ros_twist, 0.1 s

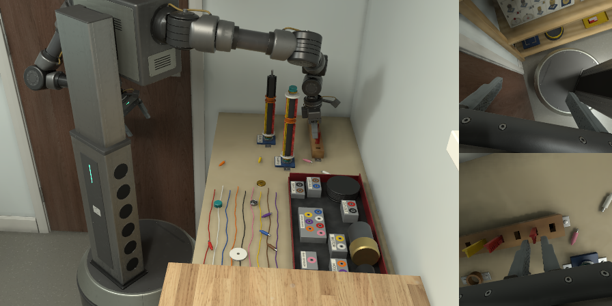R 511 -502 847, 9 -11 -99, -78 -62 0, 20. L 134 105 808, 30 -34 -89, -95 -18 -25, 110. Base. Camera -969 -1387 1814, 63 57 -53, 67 -74 1

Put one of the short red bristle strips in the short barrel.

right_twist: {linear: {x: 0.000, y: 0.000, z: 0.000}, angular: {x: 0.00, y: 0.00, z: 0.00}}
right_gripper: {position: 0.000}
left_twist: {linear: {x: 0.000, y: 0.000, z: 0.000}, angular: {x: 0.00, y: 0.00, z: 0.00}}
left_gripper: {position: 0.110}
cmd_vel: {linear: {x: 0.000, y: 0.000}, angular: {z: 0.00}}
